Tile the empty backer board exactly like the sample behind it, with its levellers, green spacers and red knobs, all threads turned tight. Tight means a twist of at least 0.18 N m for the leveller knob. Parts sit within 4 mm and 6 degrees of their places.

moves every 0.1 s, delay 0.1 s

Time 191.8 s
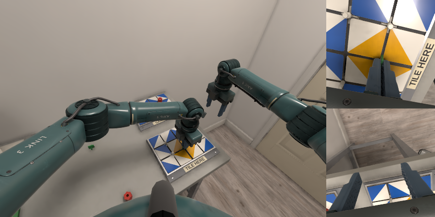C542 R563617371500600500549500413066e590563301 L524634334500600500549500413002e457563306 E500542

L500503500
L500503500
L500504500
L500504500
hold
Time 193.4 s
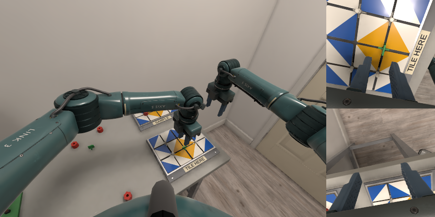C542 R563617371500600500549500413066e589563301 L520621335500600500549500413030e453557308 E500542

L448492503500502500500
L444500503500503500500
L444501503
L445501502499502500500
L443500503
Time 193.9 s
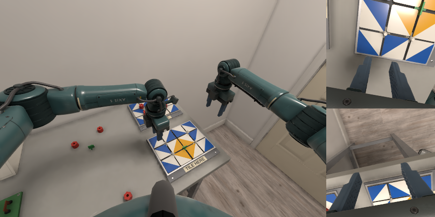C542 R563617371500600500549500413066e589563301 L488617336500600500545500411030e420553306 E500542

L444500503500502501500
L444500503500503501500
L445501503
L445500503500502500500
L444500503500503500500
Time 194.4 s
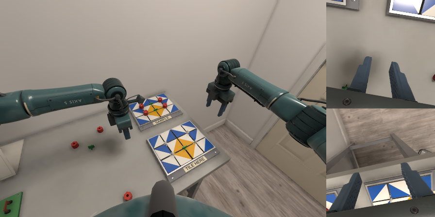C542 R563617371500600500549500413066e589563301 L460617337500600500542500409030e401551297 E500542

L445500503
L444501503499502501500
L446501502500502501500e477493476
L457500502500502500500
L470499502
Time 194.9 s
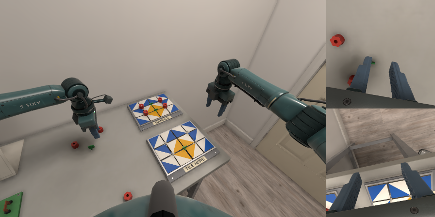C542 R563617371500600500549500413066e589563301 L430617338500600500538500408030e385549282 E500542

L484500501
hold
hold
L500500500
L498502500
L492513498
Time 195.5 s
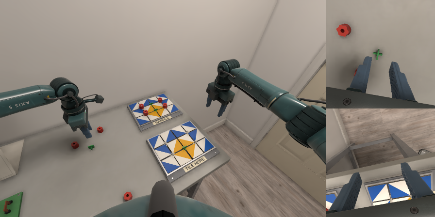C542 R563617371500600500549500413066e589563301 L424617339500600500537500407030e382548279 E500542

L486525496500499501500
L488534496
L493539497500499500500
L497534499
L499526500
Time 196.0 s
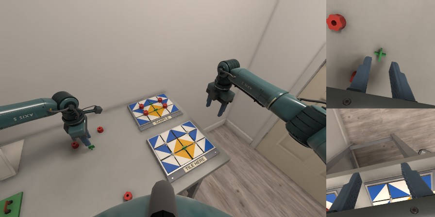C542 R563617371500600500549500413066e589563301 L419632337500600500539500408030e382553277 E500542

L500516500
L500508500
L500503500
hold
hold
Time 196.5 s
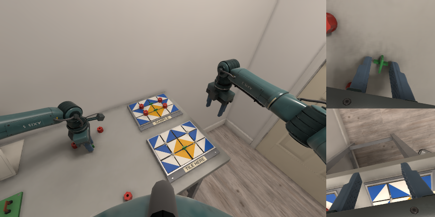C542 R563617371500600500549500413066e589563301 L419640337500600500539500408030e383556278 E500542

hold
L500499500500500500469
hold
hold
hold
hold
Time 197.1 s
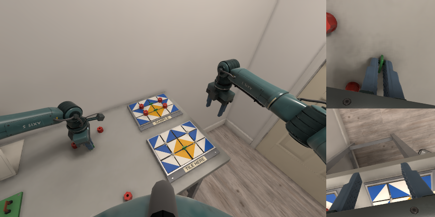C542 R563617371500600500549500413066e589563301 L419640337500600500539500408006e383556278 E500542

L500497500
L500481500
L501462501
L507453501501499500500e494480497
L516454501
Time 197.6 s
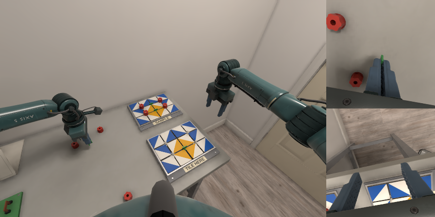C542 R563617371500600500549500413066e589563301 L419628337500600500539500408002e382553277 E500542

L533469503499499500500
L549487506499499500500
L556497506500498500500
L558500506500498499500
L557501505500498499500
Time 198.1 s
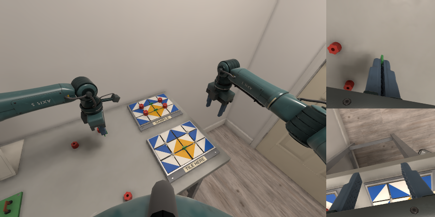C542 R563617371500600500549500413066e589563301 L442617339499600500542500409002e388549286 E500542

L557500506500498500500e537502529
L557500506501498500500e541501528
L557500505501498500500
L557500505500498499500
L556500506500498499500
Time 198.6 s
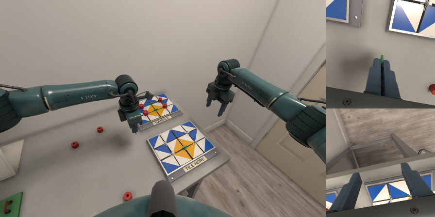C542 R563617371500600500549500413066e589563301 L474617343499600500545500411002e410551302 E500542

L557500505500498500500
L557500505
L556500505501498499500
L553500505501498499500
L545500505
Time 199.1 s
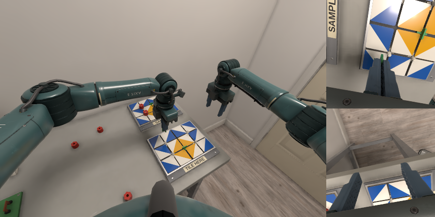C542 R563617371500600500549500413066e589563301 L505617346500600500549500413002e438553309 E500542

L531500503500499500500
L516500502
hold
hold
hold
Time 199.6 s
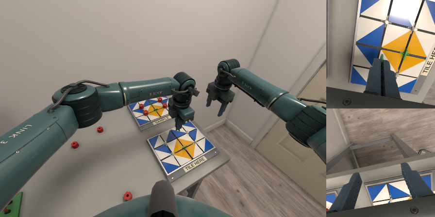C542 R563617371500600500549500413066e589563301 L517617347500600500550500413002e454554309 E500542

L499516500
L498531500
R500501500 L498531500
L499523500501500499500
L500514500
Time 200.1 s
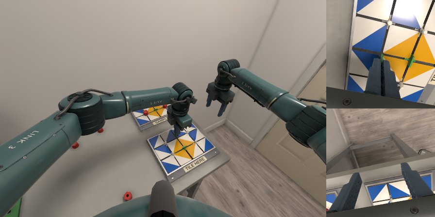C542 R563617371500600500549500413066e589563301 L516628347500600500550500413002e455558308 E500542

L500507500
L500503500
hold
hold
hold
L500503500500500501500
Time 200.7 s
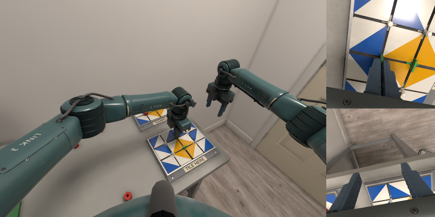C542 R563617371500600500549500413066e589563301 L516631347501600500550500413002e455561307 E500542

L500507500499500501500
L500507500
L500504500
L500505500
L500506500
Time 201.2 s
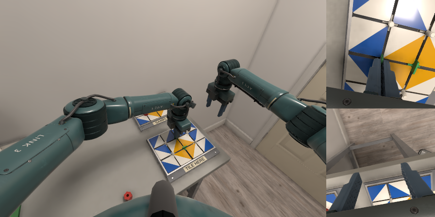C542 R563617371500600500549500413066e589563301 L516633348500600500550500413002e456562307 E500542

L500507500
L500509499
L500510499
L499512498
hold
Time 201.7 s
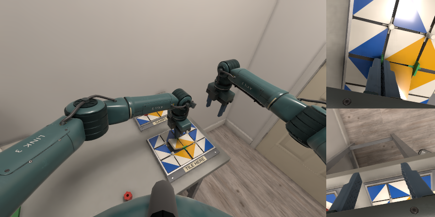C542 R563617371500600500549500413066e589563301 L516635348500600500550500413003e457562307 E500542

hold
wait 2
L499501500
L499500500
L500498500
L500497500
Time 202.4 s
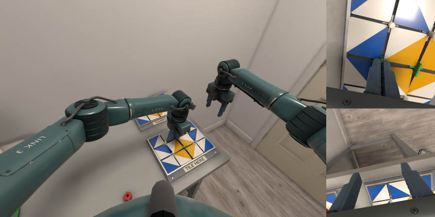C542 R563617371500600500549500413066e589563301 L516635348500600500550500413002e457563306 E500542

hold
hold
L500499500
hold
hold
